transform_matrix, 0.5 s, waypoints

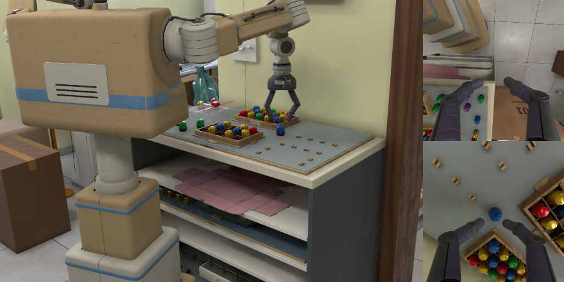R 457 -358 75, 0 0 -100, -42 91 0, 30, tips 0 -24 146, 0 23 146. L 316 259 186, -1 0 -100, 26 97 0, 35, tips 0 26 147, 0 -25 146. Base. Camera -1097 -814 550, 86 40 -32, 40 -91 -4
right matrix: -0.906 -0.422 0.004 0.457 -0.422 0.906 0.003 -0.358 -0.005 0.001 -1.000 0.075; gripper: 0.030; thumb: 0.000 -0.024 0.146; index: 0.000 0.023 0.146
left matrix: -0.967 0.255 -0.005 0.316 0.255 0.967 0.000 0.259 0.005 -0.001 -1.000 0.186; gripper: 0.035; thumb: 0.000 0.026 0.147; index: 0.000 -0.025 0.146
base: 0.000 0.000 0.000

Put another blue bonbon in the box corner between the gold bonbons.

right matrix: -0.906 -0.422 0.001 0.456 -0.422 0.906 0.003 -0.356 -0.002 0.003 -1.000 0.044; gripper: 0.034; thumb: 0.000 -0.026 0.146; index: 0.000 0.025 0.146
left index: 0.000 -0.025 0.147
